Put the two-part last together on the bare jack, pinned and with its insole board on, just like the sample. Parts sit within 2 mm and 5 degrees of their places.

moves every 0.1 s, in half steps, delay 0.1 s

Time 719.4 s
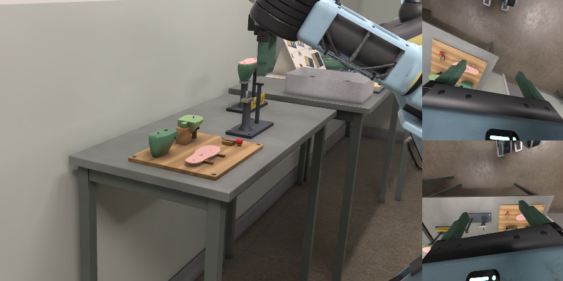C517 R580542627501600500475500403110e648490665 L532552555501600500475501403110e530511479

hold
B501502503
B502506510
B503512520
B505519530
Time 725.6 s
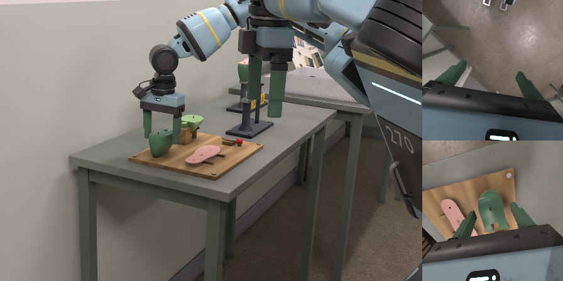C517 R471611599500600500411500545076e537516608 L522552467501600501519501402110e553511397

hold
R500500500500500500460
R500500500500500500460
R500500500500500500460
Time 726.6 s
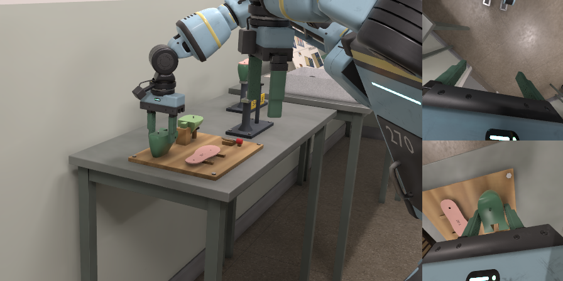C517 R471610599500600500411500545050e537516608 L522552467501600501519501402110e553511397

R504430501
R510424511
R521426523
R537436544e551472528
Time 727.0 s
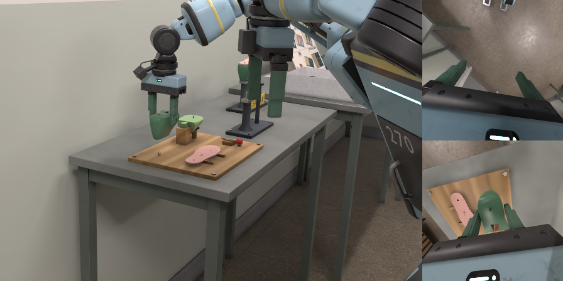C517 R472596600500600501411499545050e543510609 L522552467501600501519501402110e553511397

R552444559
R561450572
R566458577
R567464580499500498500
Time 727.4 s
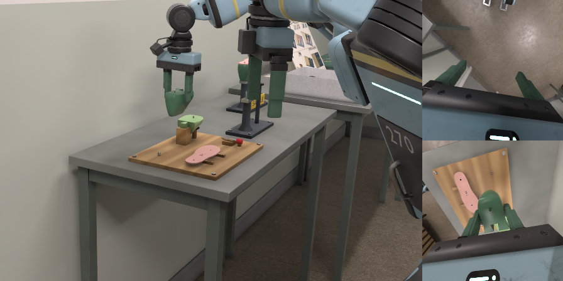C517 R482583612499600501411499545050e556505618 L522552467501600501519501402110e553511397

R569470580
R571478581e573504532
R573482583
R573484583
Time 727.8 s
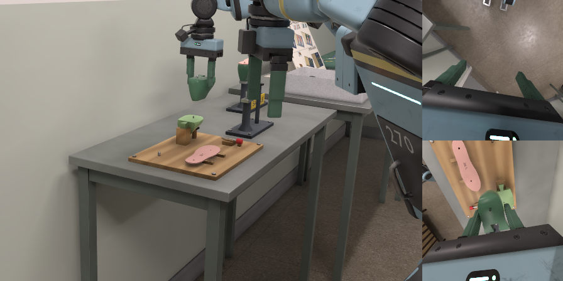C517 R497577629500600500411500545050e573507627 L522552467501600501519501402110e553511397

R575490583
R574492585
R574492585
R574490585
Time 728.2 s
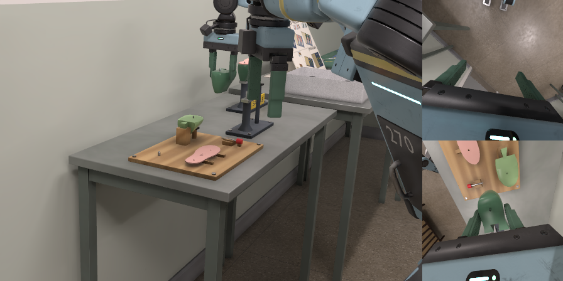C517 R513574647499600500411500545050e588508630 L522552467501600501519501402110e553511397

R575492583501500496500
R568496578
R556504567
R539508550
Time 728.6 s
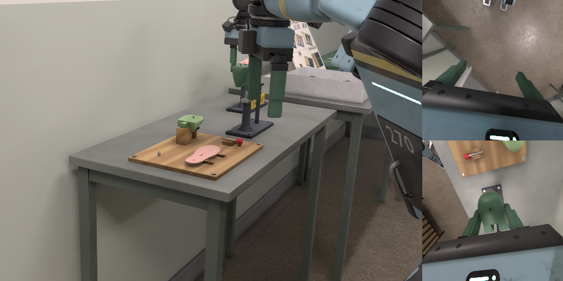C517 R528573665501600500411501545050e597508631 L522552467501600501519501402110e553511397

R525512533
R512510517
R504506507
hold
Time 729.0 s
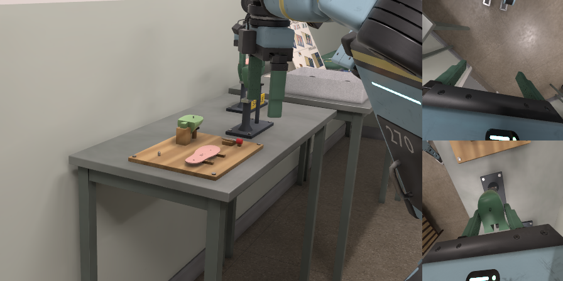C517 R534575673501600500411501545050e599510632 L522552467501600501519501402110e553511397

R500500502
hold
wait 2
R499500498
R495502497
